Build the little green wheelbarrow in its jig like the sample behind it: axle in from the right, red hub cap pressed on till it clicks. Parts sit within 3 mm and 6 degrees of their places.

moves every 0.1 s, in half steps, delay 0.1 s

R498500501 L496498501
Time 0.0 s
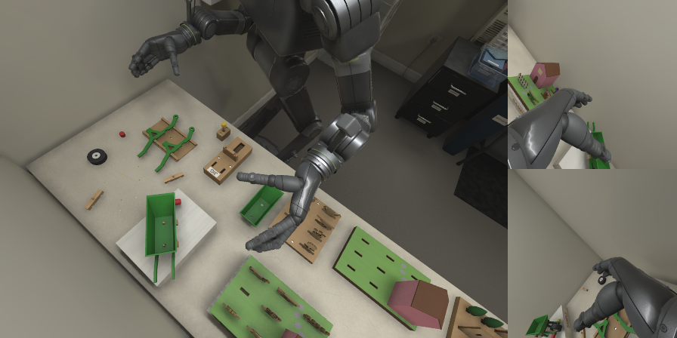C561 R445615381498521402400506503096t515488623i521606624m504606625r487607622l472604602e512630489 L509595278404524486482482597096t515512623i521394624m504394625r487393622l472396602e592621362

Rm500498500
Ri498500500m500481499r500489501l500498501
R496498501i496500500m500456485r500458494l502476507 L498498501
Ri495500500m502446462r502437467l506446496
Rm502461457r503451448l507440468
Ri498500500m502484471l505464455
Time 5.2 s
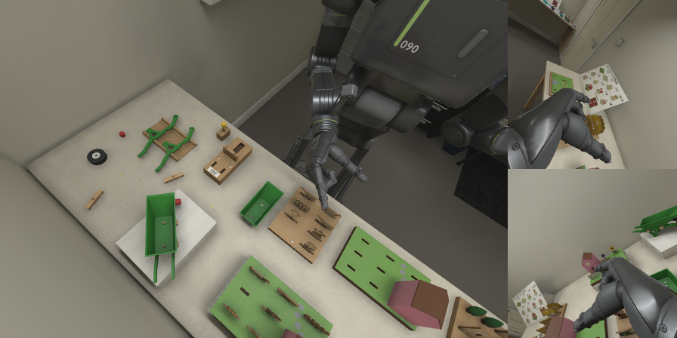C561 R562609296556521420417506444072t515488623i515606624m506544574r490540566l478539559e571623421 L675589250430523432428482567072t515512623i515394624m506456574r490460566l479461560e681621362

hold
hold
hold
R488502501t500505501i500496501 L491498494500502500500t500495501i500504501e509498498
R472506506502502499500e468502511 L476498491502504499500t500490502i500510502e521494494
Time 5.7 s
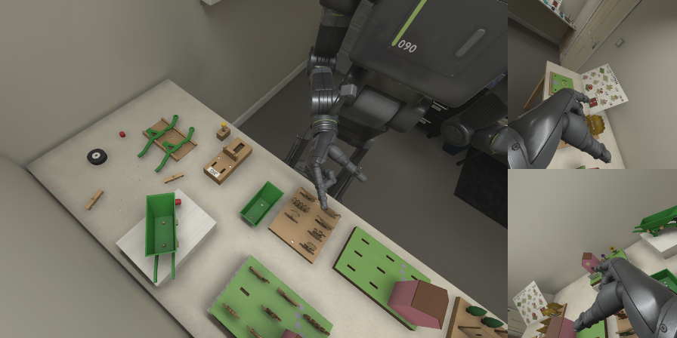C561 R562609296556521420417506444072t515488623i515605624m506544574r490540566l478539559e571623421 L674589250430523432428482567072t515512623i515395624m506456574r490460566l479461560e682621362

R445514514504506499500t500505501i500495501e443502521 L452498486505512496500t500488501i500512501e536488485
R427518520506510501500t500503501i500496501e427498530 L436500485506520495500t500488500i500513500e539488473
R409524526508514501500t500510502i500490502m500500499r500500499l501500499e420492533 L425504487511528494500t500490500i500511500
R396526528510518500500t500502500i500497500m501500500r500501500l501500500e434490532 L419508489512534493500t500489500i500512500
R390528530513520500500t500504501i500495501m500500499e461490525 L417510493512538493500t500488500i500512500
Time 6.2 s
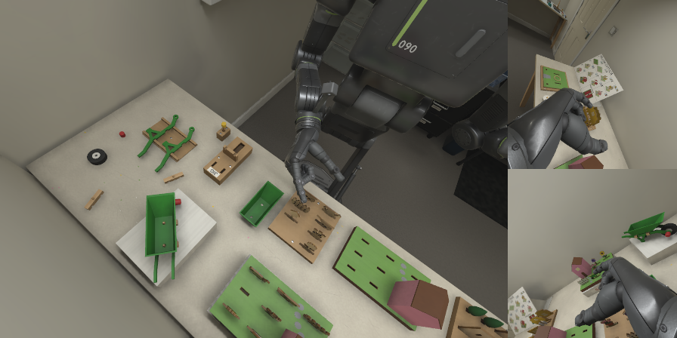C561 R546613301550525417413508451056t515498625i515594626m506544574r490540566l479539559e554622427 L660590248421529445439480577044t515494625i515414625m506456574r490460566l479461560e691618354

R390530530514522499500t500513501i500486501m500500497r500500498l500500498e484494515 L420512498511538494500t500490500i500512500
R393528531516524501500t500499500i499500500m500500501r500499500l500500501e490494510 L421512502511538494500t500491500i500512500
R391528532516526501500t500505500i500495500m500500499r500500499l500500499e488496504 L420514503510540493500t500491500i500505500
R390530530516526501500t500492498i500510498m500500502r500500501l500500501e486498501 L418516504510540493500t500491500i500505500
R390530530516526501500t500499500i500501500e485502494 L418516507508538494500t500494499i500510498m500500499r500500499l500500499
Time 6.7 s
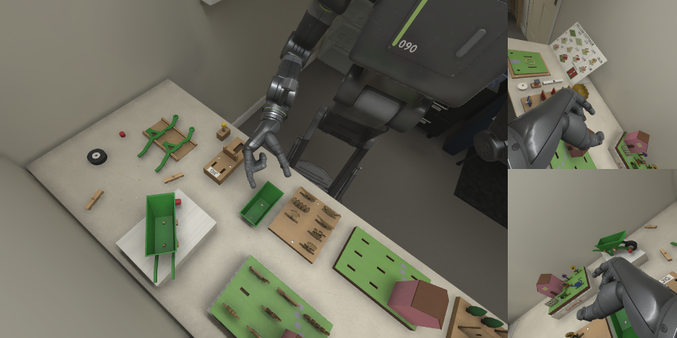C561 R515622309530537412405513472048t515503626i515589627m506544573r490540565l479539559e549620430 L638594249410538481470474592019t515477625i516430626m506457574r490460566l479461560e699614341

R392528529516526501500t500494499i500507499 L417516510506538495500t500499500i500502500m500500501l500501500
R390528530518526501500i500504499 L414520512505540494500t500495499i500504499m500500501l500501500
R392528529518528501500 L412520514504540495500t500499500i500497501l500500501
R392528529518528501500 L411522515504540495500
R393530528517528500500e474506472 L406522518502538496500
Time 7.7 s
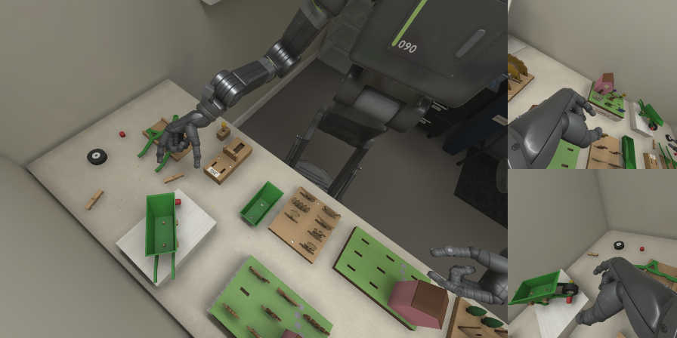C561 R461637324492561421403512519058t515497625i515596625m506544574r490540566l479539559e536623417 L594606261421547539528472592014t515473624i516433626m506457575r490460566l479461560e689613312

R393528528518526501500 L393530538488528494500
R391528528517526502500e451494455 L393532541485524494500
R392530529516526501500e449488456 L397532543484520492500
R393528528516526501500e447484453 L399532546484518492500
R393528528516524501500 L400532550481514492500
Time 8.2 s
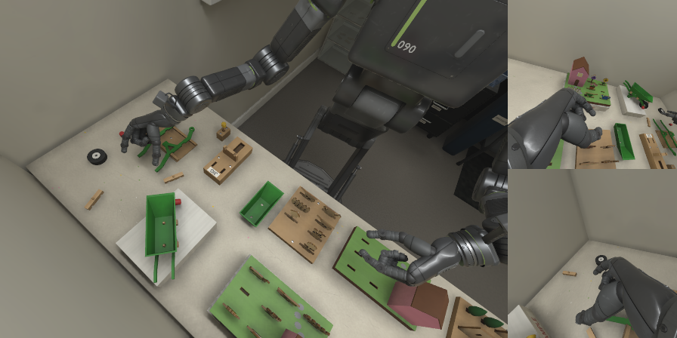C561 R434645331476571434409508542058t515497625i515596625m506544574r490540566l479539559e523621405 L568615271434556550547479586014t515473624i516433626m506457575r490460566l479461560e670617307

R393530528514522502500 L404534552480510490500
R398528527513520500500 L407532556480506490500
R407528526511518502500 L409534559479502488500
R423524521510516503500 L413536564479500488500e435504507
R442522516507512502500 L418536567478498487500e443494491
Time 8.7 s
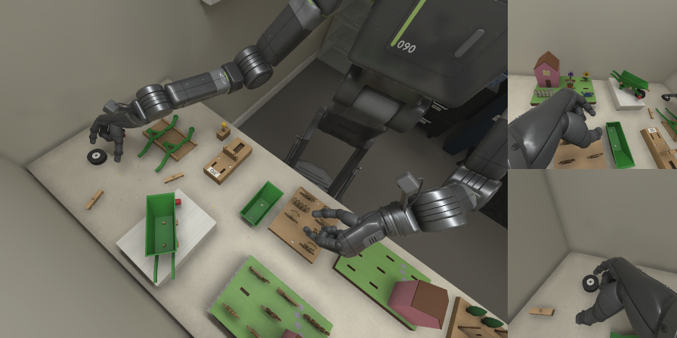C561 R405654339464578448419502558058t515497625i515596625m506544574r490540566l479539559e510613392 L541625286444571542551490585014t515473624i516433626m506457575r490460566l479461560e651620309

R466514508506508501500 L429536569479496488500e442496503
R484510505 L438534570480494490500e438506534
L455530564484494492500e449512546
R500498503 L474524555488494491500e465510539
R503496500 L491516537494496495500e481508527
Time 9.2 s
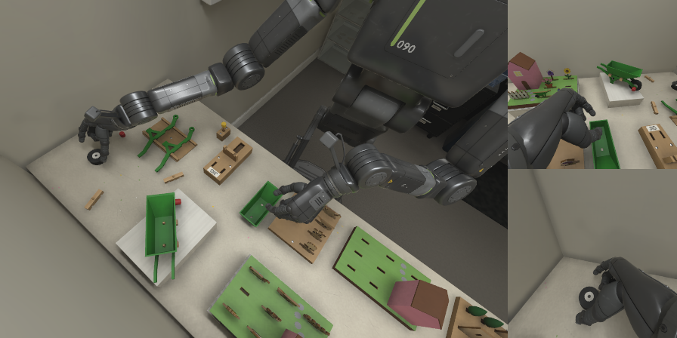C561 R400657340462579451421500561058t515497625i515596625m506544574r490540566l479539559e506611388 L527634300449581529548499588014t515473624i516433626m506457575r490460566l479461560e638621315

L497506522496498498500
L503502508
L502500503
hold
hold
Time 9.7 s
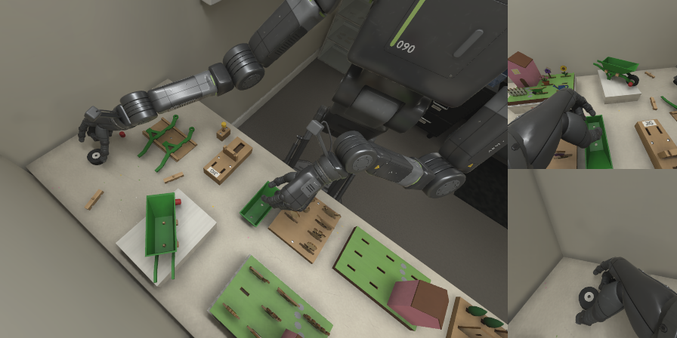C561 R400657340462579451421500561058t515497625i515596625m506544574r490540566l479539559e506611388 L526636305450583526546500589014t515473624i516433626m506457575r490460566l479461560e637622317

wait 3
R503494500 L504496499
hold
R503494500
L503498500
hold
hold
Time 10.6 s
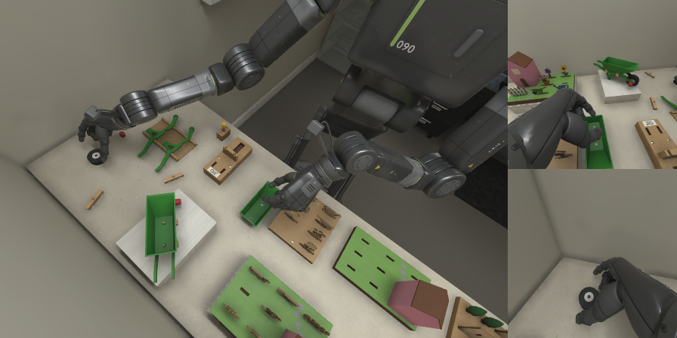C561 R400656340462579451421500561058t515497625i515596625m506544574r490540566l479539559e506611388 L527635304450583526546500589014t515473624i516433626m506457575r490460566l479461560e638622317

R502506499t500504499i500494500
R503518498t500510499
R504526495t500509500i500494500
R504526495i500494500
R502522496498500501500t500504500
R503518498t500508500i500491500m500500497r500501498l500500498
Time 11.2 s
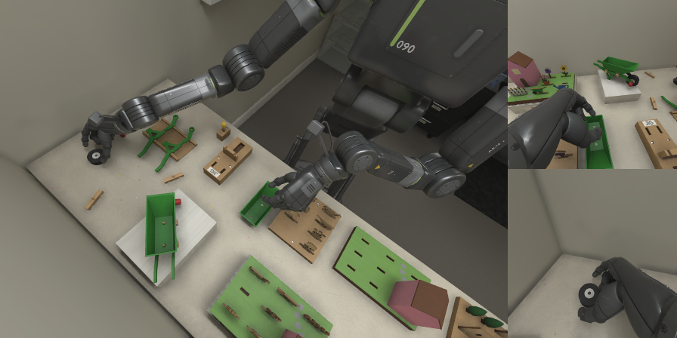C561 R400662339462579451421500561043t515507625i515587625m506544574r490540566l479539559e506610386 L527635304450583526546500589014t515473624i516433626m506457575r490460566l479461560e638622317

R503508498t500501500i500498500m499500500r499500500l500500501
Rt500498500i500502500m500500501r500500501l500500501
hold
hold
hold
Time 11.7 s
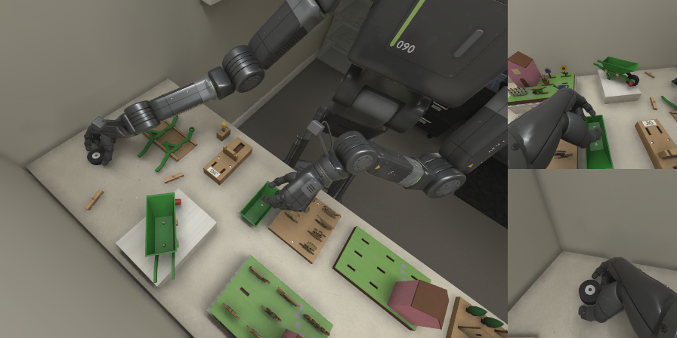C561 R400664339462578451421500561042t515508624i515586625m506544574r490540566l479539560e506610385 L527635304450583526546500589014t515473624i516433626m506457575r490460566l479461560e638622317

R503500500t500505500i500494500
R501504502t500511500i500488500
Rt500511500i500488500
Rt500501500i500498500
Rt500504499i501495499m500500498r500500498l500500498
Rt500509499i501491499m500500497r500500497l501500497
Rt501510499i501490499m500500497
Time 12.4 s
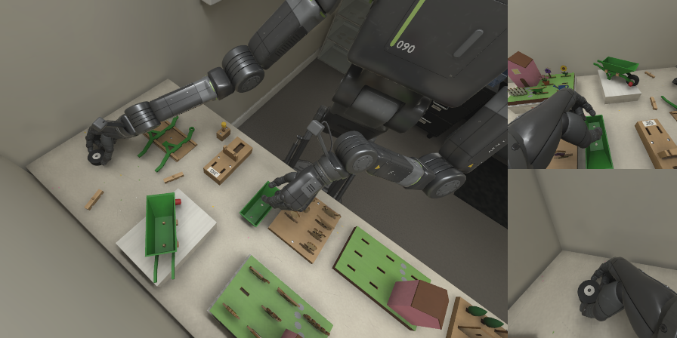C561 R400665339462578451421500561030t515515624i515576625m506544573r490540565l478539559e506610385 L527635304450583526546500589014t515473624i516433626m506457575r490460566l479461560e638622317

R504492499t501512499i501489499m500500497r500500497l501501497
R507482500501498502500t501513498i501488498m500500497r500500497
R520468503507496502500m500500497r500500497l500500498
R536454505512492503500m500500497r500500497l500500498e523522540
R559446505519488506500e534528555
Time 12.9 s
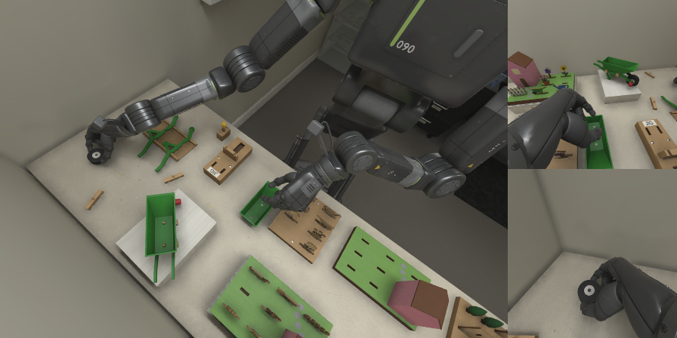C561 R402661339462580453420497560029t515516624i515576625m506544568r491540561l479540555e509613389 L526635304450583526546500589014t515473624i516433626m506457575r490460566l479461560e638622317

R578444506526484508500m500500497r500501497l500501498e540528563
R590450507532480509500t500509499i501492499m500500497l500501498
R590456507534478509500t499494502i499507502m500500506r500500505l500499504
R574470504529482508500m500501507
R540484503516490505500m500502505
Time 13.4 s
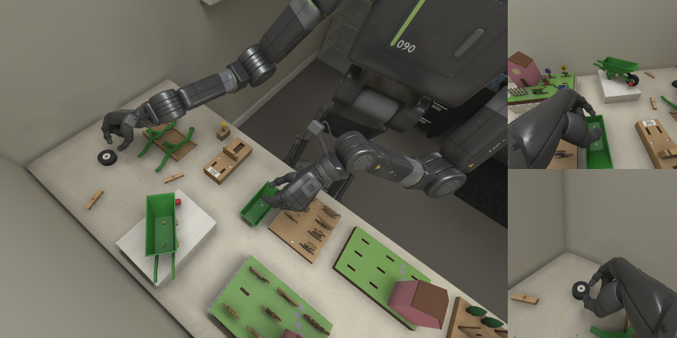C561 R422649342462587467413479544015t515526624i516568625m506543569r491540561l479540555e518618403 L527635305450583526546500589014t515473624i516433626m506457575r490460566l479461560e638622317

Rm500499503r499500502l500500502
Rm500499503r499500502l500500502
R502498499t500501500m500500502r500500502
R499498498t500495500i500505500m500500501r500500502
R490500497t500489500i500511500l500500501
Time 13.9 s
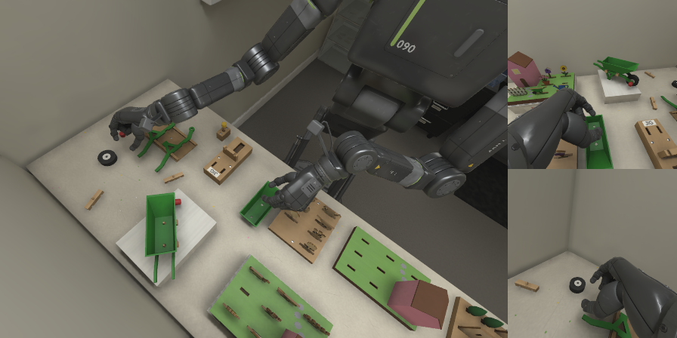C561 R424648342462588470412476541022t515521625i515572626m506544574r490540565l478539559e519619404 L527635305451583526546500589014t515473624i516433626m506457575r490460566l479461560e638622317

R478504497496494498500t500484500i500515500
R468508494491488494500t500483500i500517500
R460512497486482491500t500486500i500513500
R458512497480478487500l501500500
R458512497478474487500
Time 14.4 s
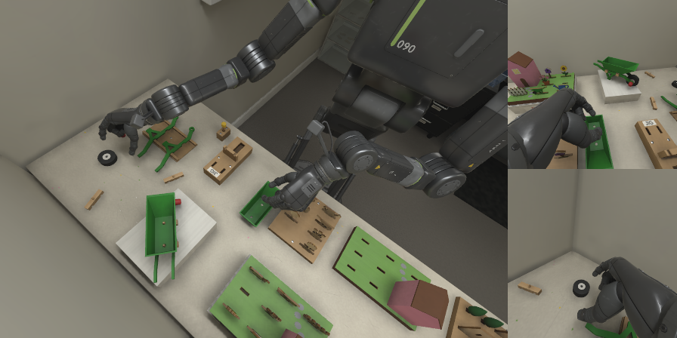C561 R417651341469587461408483534055t515499625i515595626m506543574r490540566l478539559e512615406 L527635304450583526546500589014t515473624i516433626m506457575r490460566l479461560e638622317

R460512497478474487500
R465514497479476488500
R468516497482478489500
R476516498487484492500
R486510501492490496500
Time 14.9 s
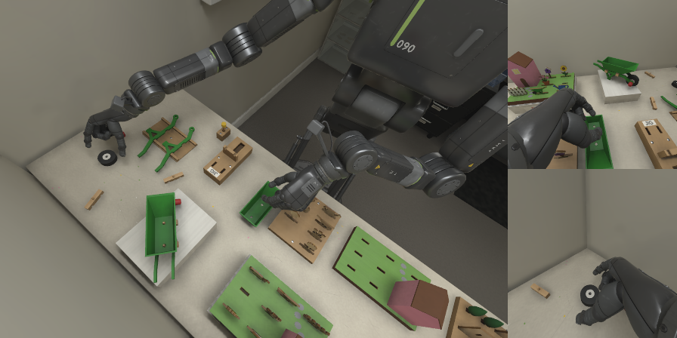C561 R408655339490580441401498515058t515497625i515596626m506543574r490540566l479539559e501606409 L527635305450583526546500589014t515473624i516433626m506457575r490460566l479461560e638622317

R496506501496494498500
hold
R502498499
hold
hold
hold
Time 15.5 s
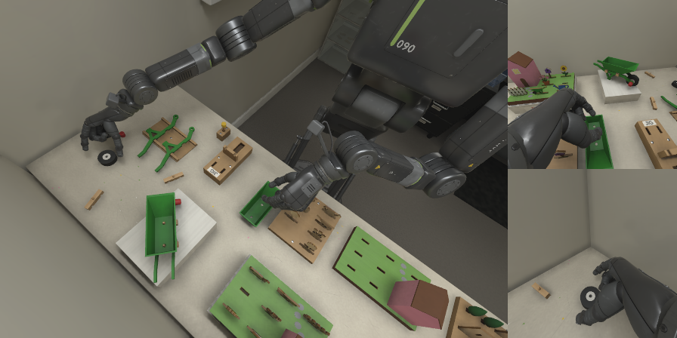C561 R407657339492579439401500512058t515497625i515596626m506543574r490540566l479539559e499604409 L527635305450583526546500589014t515473624i516433626m506457575r490460566l479461560e638622317

hold
hold
R504498499
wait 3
R502506499t500502500i500497500
R501516502t500508500i500492500
R501526502497500500500t500510500i500491500
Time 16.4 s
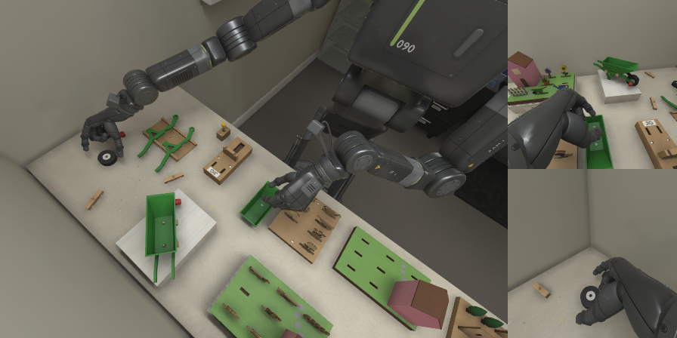C561 R407658339492579439401500512055t515499625i515594626m506543574r490540566l479539559e500605408 L527635305450583526546500589014t515473624i516433626m506457575r490460566l479461560e638622317

R501528502t500502500i500498500r500500499
R502524499i500500499r500500499
R502516499t500502500i500498500r501500500
Rt500502500r500500501
R503500500t500502499
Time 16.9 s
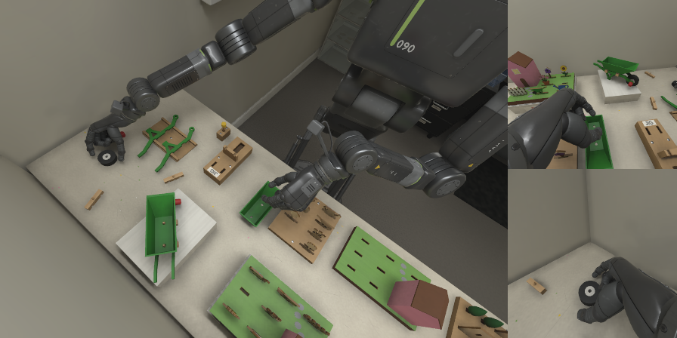C561 R407664339492578438401500512045t515505625i515587625m506543574r491540566l479539559e499605406 L527635305450583526546500589014t515473624i516433626m506457575r490460566l479461560e638622317

Rt500502500
Rt500499500
Rt500504500i500494500m500500499r500500499l500500499
R503500500i500496500m499500500l500499500
R503502500t500509500i500492500
R503504500t500510500i500494500l500500501
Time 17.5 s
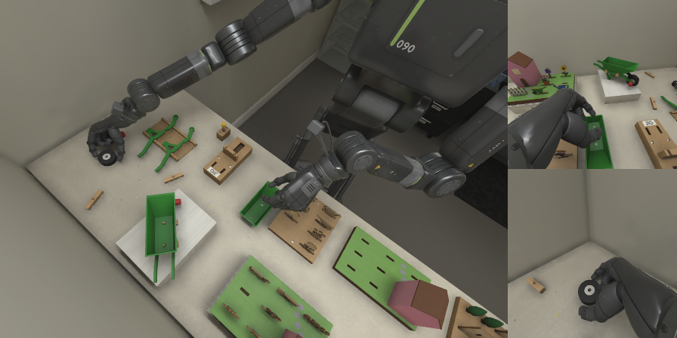C561 R407665339492578438401500512036t515511625i515580626m506543574r490540566l479539559e499605406 L527635305450583526546500589014t515473624i516433626m506457575r490460566l479461560e638622317

R502500499t500510500
Rt500498500m501500500
Rt500500499i500494499l500500499
Rt500505499i500489498m500500497r500500498l501500497
R503496500t501511498i501489498r500500497
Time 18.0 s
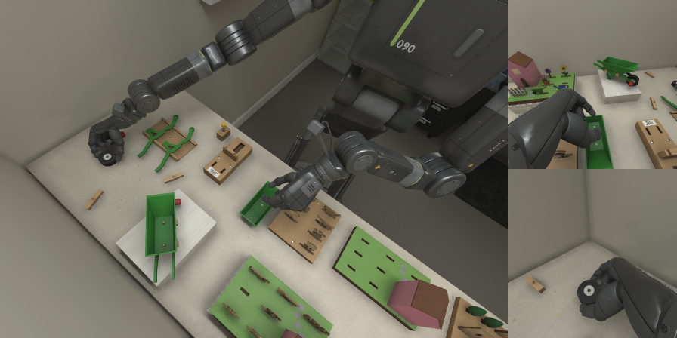C561 R407665339492578438401500512030t515514624i515575625m506543573r490540565l479539559e499605405 L527635305450583526546500589014t515473624i516433626m506457575r490460566l479461560e638622317

R506488501t501512499m500500497r500500497l501501497
R513476500504500502500t500514499i501489499m500500497r500500497
R528460501508498504500t500513499m500500497r500500497l500500498
R547448502513494508500i501488498m500500497r500500497l500500498
R568442504521490514500m500500497r500500497l500500498e534514562
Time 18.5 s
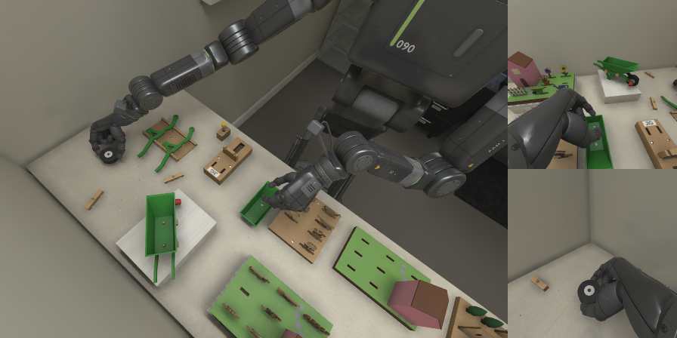C561 R412659340491581442401497511029t515516625i515575626m506543568r490540560l479540555e503607411 L527635304450583526546500589014t515473624i516433626m506457575r490460566l479461560e638622317

R583444507528488517500
R590450507532488519500t501511498m500500497r500501498l500501498
R592456506532486519500
R591464504532486519500
R588468504532486519500t501513498m500501498r499501499l500501499
